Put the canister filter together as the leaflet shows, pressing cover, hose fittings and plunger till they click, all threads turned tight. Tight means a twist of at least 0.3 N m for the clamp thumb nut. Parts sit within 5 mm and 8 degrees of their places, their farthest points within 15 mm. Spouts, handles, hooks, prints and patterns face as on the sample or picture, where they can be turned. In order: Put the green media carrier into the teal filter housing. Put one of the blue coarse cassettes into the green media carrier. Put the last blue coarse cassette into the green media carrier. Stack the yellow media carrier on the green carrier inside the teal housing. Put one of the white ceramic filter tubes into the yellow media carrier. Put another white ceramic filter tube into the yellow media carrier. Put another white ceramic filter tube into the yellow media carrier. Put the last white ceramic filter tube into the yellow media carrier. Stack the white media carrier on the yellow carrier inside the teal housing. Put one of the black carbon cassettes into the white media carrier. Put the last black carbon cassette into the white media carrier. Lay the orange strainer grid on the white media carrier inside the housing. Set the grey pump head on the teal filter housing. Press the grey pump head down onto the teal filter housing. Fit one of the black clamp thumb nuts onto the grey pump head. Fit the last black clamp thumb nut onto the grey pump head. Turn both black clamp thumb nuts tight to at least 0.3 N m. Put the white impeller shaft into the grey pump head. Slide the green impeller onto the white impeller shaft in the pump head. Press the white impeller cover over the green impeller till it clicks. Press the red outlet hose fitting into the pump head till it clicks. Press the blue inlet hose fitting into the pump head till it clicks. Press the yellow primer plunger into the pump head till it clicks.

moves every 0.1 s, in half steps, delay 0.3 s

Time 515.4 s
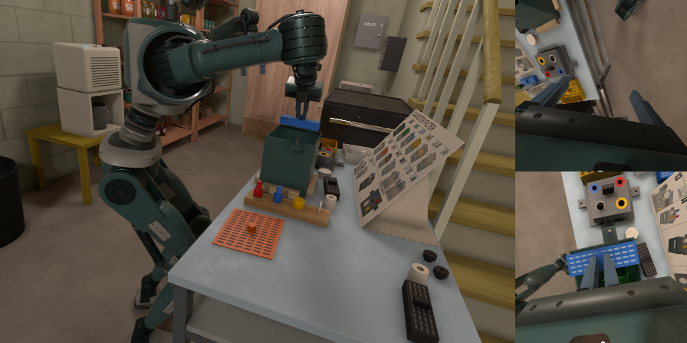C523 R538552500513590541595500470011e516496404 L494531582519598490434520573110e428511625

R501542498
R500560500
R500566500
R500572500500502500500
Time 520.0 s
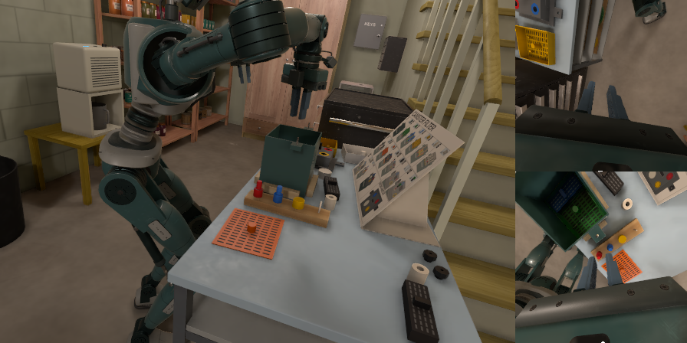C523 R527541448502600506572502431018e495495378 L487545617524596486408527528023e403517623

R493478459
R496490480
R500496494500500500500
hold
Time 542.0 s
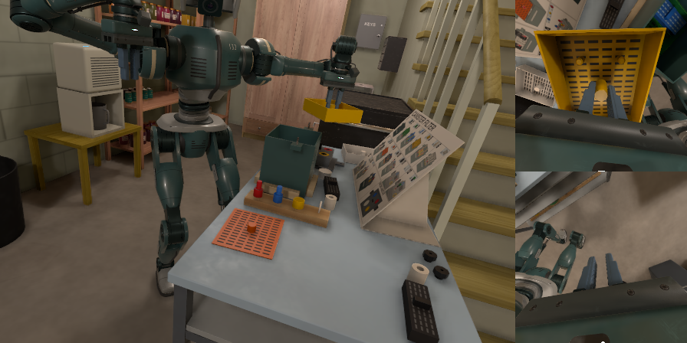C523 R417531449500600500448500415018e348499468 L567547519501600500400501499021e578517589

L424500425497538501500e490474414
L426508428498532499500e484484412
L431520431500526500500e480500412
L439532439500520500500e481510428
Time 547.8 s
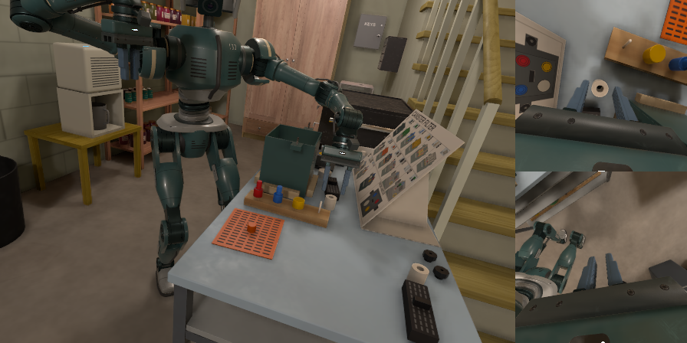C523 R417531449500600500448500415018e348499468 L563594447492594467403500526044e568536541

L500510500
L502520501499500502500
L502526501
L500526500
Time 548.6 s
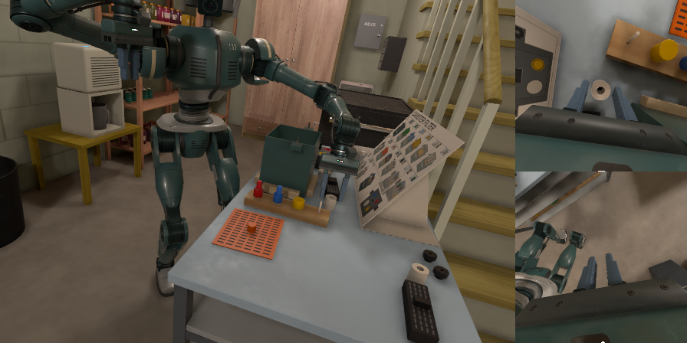C523 R417531449500600500448500415018e348499468 L563600447491594467403500525044e567539541

hold
L500498500500500500481
hold
hold
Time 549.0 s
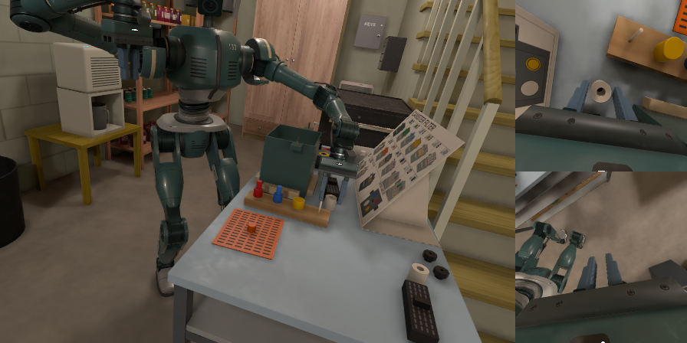C523 R417531449500600500448500415018e348499468 L563602447491594466403500525044e566540541

hold
hold
L500500500500500500492
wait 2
L500482500
L500460500500502500500
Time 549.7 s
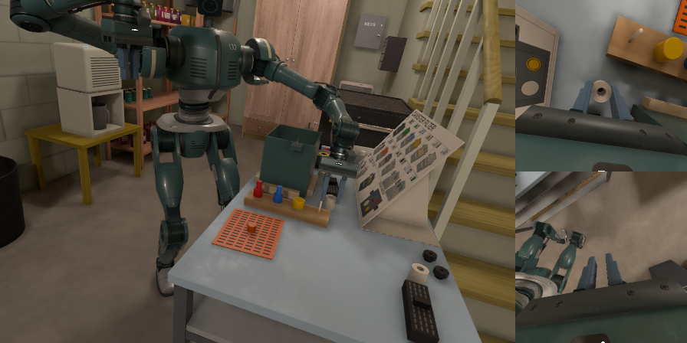C523 R417531449500600500448500415018e348499468 L563601447491594467403500525032e566540541

L500434500500508500500
L497414501500514500500
L492400506500520500500
L487394508502524501500
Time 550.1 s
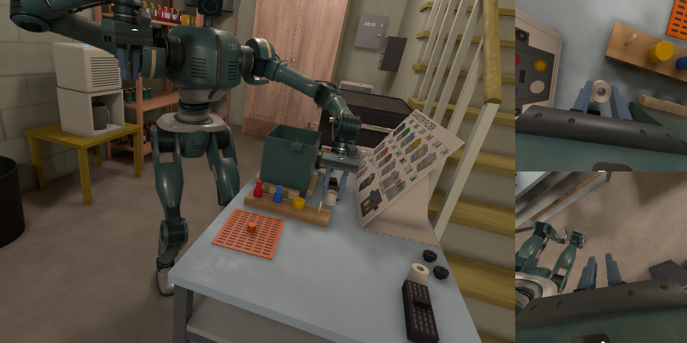C523 R417531449500600500448500415018e348499468 L563596447491594467404500527032e567538541

L481396512502530501500
L473398518500536500500
L463406527500538500500
L451414536500540500500
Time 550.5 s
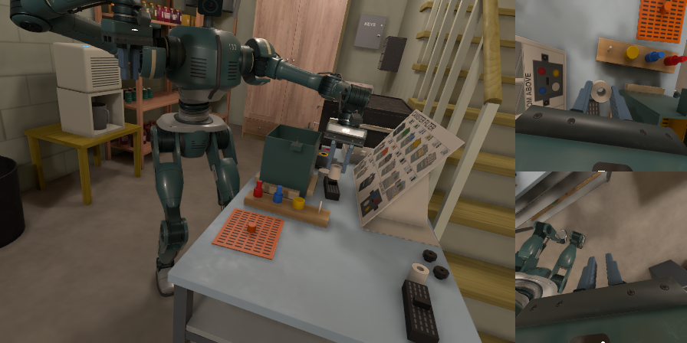C523 R417531449500600500448500415018e348499468 L561574449486594469409500542032e569529541

L438430544500540500500
L427448553499540502500e509478516
L418472558501536503500
L413494561502532501500
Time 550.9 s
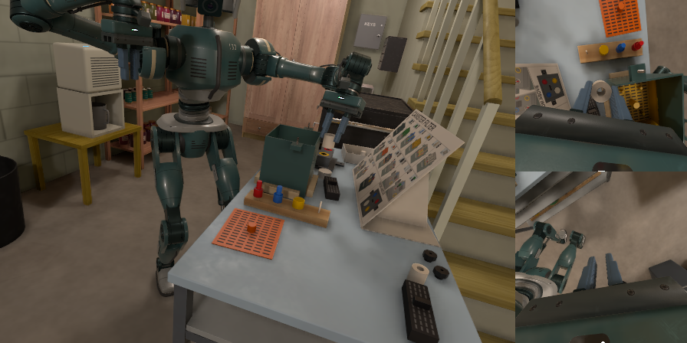C523 R417531449500600500448500415018e348499468 L552554456478594474425501567032e571521543

L416516558502526501500
L423530552502520501500
L442530539499514502500
L462520525499508502500
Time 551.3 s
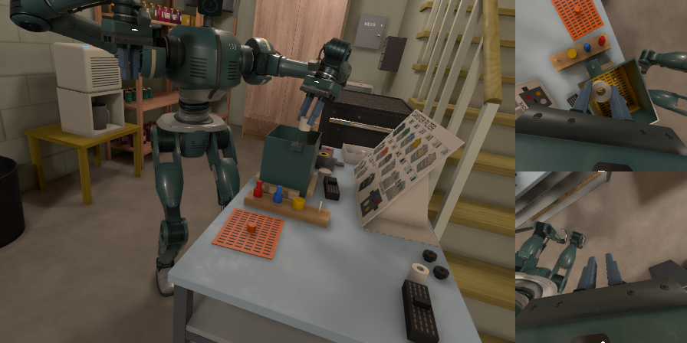C523 R417531449500600500448500415018e348499468 L534549469472594481445500584032e573519547

L481512512
hold
hold
hold
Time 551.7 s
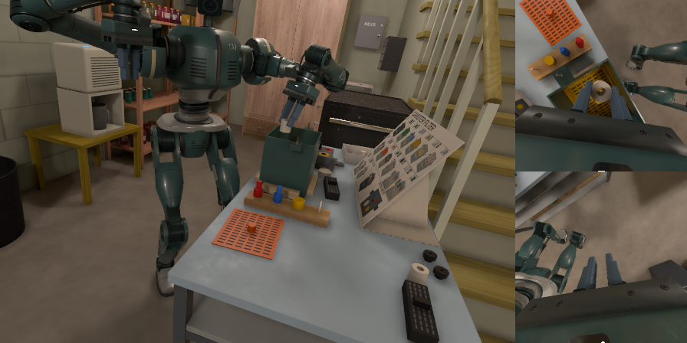C523 R417531449500600500448500415018e348499468 L523554476470594484453500588032e574522550

L500518500
L500538500
L500554500
L501562498
L500566500
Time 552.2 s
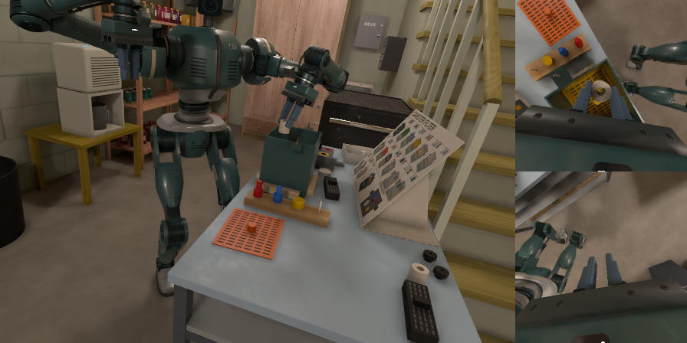C523 R417531449500600500448500415018e348499468 L523555476469594484453500588032e574523550

L500566500
L500562500
L500554500
L500542500
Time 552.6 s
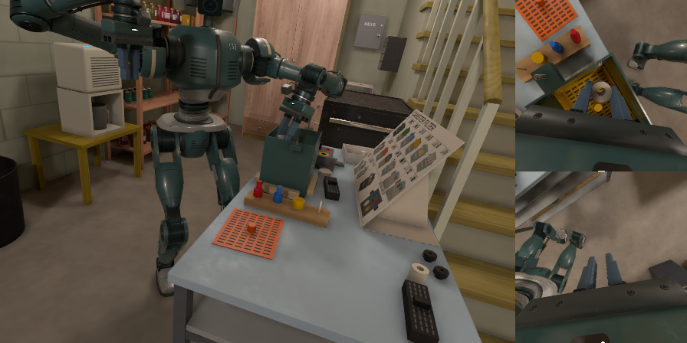C523 R417531449500600500448500415018e348499468 L523569476469594484453500588032e574529551

L500528500
L500524500
L500524500
L500522500
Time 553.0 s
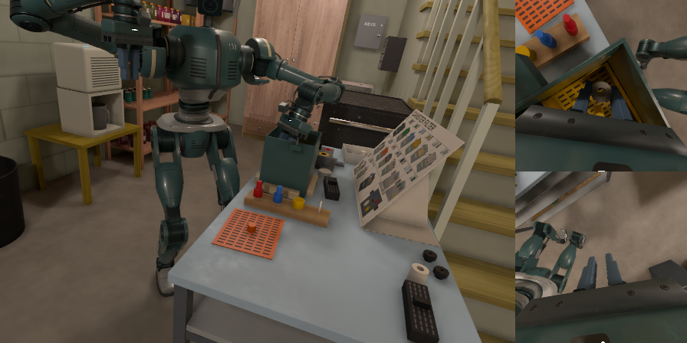C523 R417531449500600500448500415018e348499468 L523581476469594484453500588032e573534552

L500518500e499502497
L500510500e501496498
hold
hold
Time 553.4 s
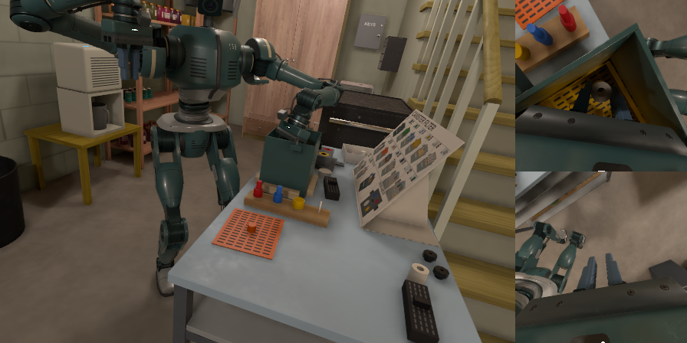C523 R417531449500600500448500415018e348499468 L523586476469594484453500588032e573536553

L500502500501502498510
L500502500501502498507
L500502500500500500500
hold
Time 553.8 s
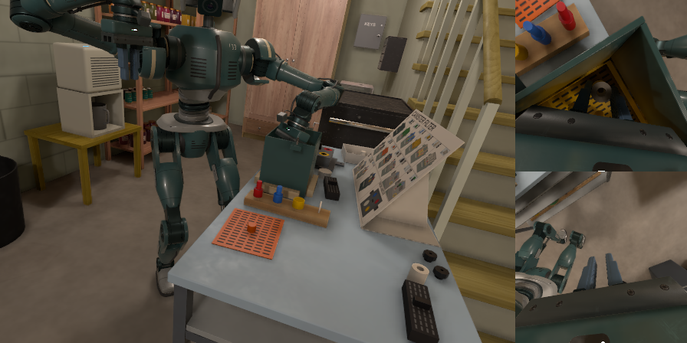C523 R417531449500600500448500415018e348499468 L522588476469594484453500588032e573536553

hold
hold
L500482500
L502460501
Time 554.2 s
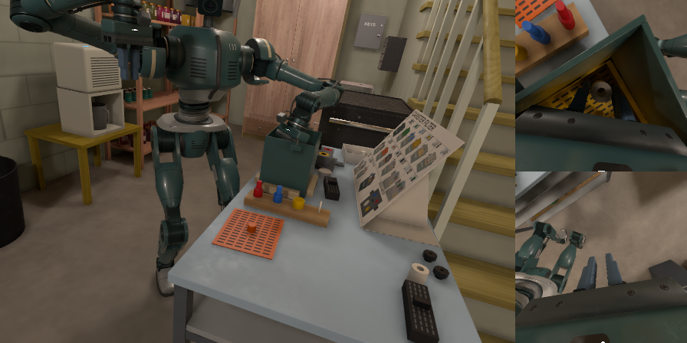C523 R417531449500600500448500415018e348499468 L523588476470594484453500589039e573536552

L504434501503496499500
L508418507503490499500
L524410517505484498500
L544416532506478496505
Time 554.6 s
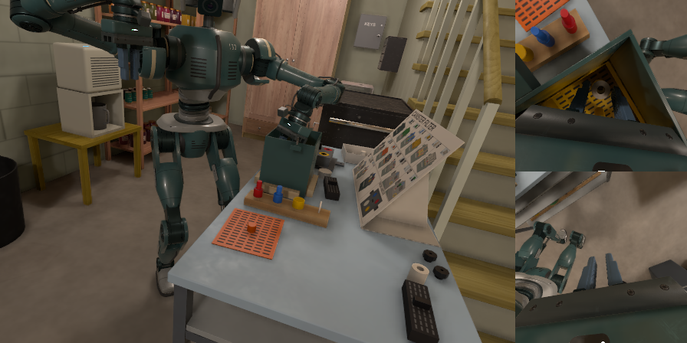C523 R417531449500600500448500415018e348499468 L523582476470594484453500588039e573534552

L561432544506474496500
L573450553508472496500
L581468558508468496500
L585482561506466494500
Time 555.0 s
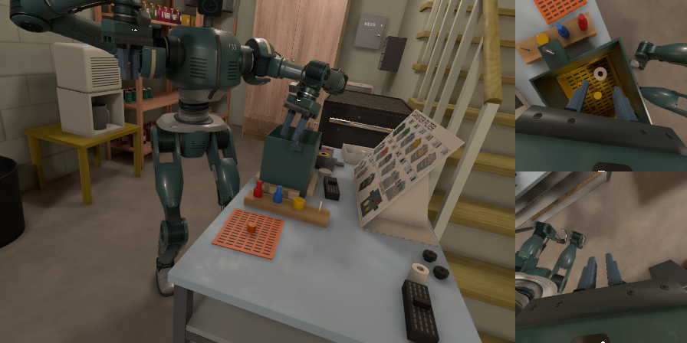C523 R417531449500600500448500415018e348499468 L530563481475595483441499581044e576526556

L584492563506464494500
L585498561506462494500
L585506561506460494500
L585510559505456493500
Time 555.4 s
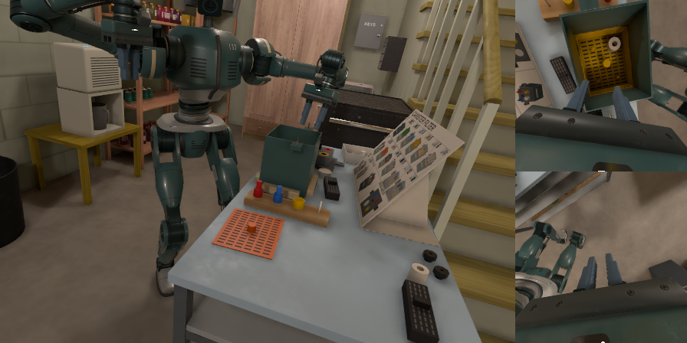C523 R417531449500600500448500415018e348499468 L548557494482597482423498564044e579521572

L583512559503454492500
L581514558502454494500
L583514554500452494500
L585514549498452493500
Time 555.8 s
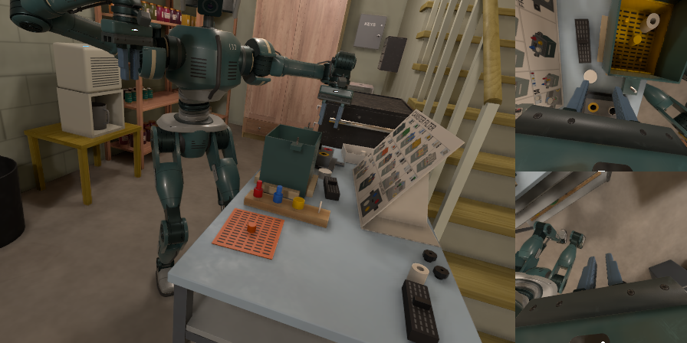C523 R417531449500600500448500415018e348499468 L566558507492598481407500536044e578520589

L587514547496452492500
L589514543496452492500
L591514542496452494500
L592512538494452494500
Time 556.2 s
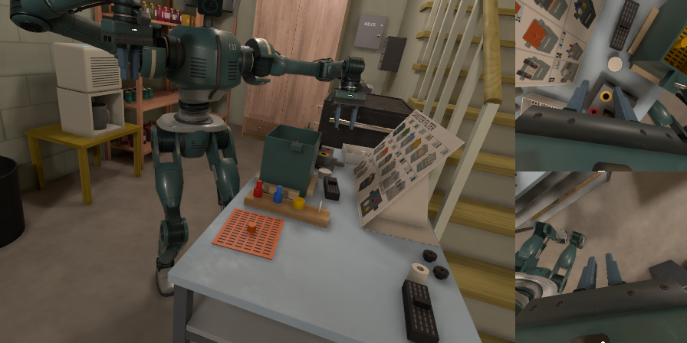C523 R417531449500600500448500415018e348499468 L585561519504598480400504500044e574519603

L593512537492454493500
L595512537490456492500
L597512538489458494500
L597514538489460494500
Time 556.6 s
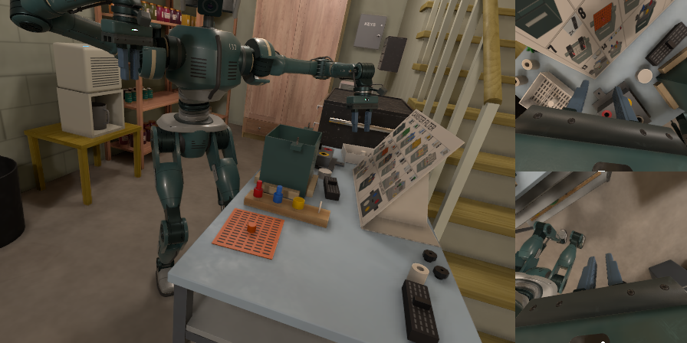C523 R417531449500600500448500415018e348499468 L605564528515597479407507464044e572518610

L598518536489464494500
L598522536489468494500
L596528535491470497500
L592536534491472497500
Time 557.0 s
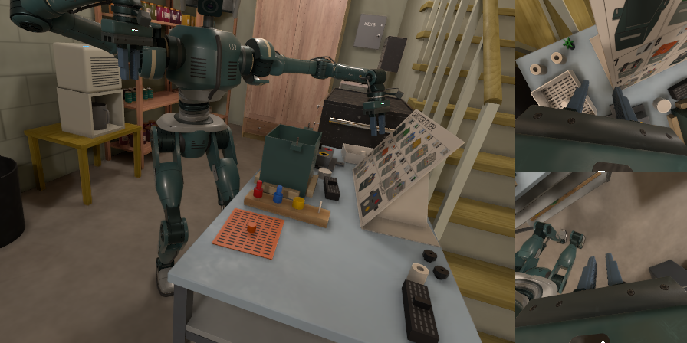C523 R417531449500600500448500415018e348499468 L626567536526594478423506436044e571517611

L587548530489474496500
L579560528489476494500
L562572522493482495500e515516463
L546578514496490499500
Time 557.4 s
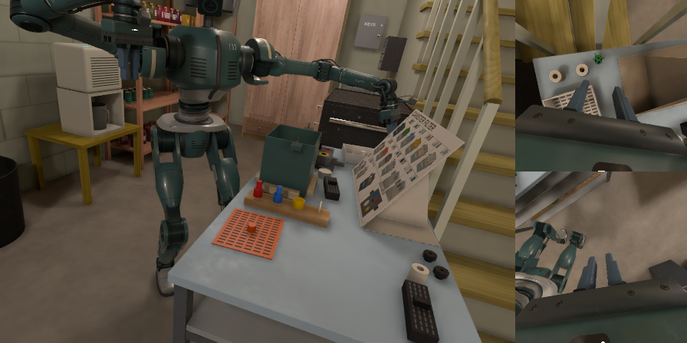C523 R417531449500600500448500415018e348499468 L647575544533592478440502420044e573519607

L526562505496496499500
L508548503
L500522500
L501506498
